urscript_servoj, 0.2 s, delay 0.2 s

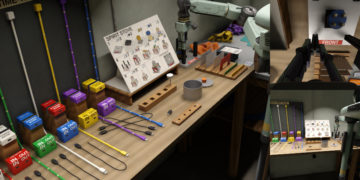R joints 44 107 -75 92 -72 103 -138, 734 46 1000, 1 0 -100, 19 -98 0, 19. Torso joints 618. Base. Camera -484 1326 1703, 70 -52 -49, -63 -78 -8
servoj([0.7674, 1.8749, -1.3147, 1.6132, -1.2543, 1.7935, -2.4070])
rq_move(214)
set_torso([0.618])
set_base([0.000, 0.000, 0.0000])

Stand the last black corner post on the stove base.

servoj([0.7687, 1.8631, -1.3251, 1.6255, -1.2639, 1.7817, -2.4019])
rq_move(234)
